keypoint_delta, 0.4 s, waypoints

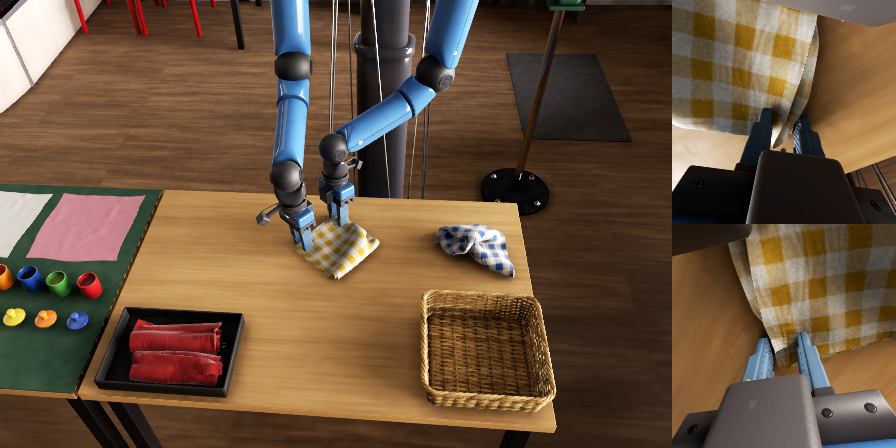R -125 1141 1047, 11 99 -4, 63 -10 -77, 29. L -31 1141 1133, 2 99 -11, -64 10 77, 27. Base. Camera 1156, -2 72 70, 100 3 0

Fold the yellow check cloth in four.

R505503493508498493495500508 L505503493505500494494502507 B500500500
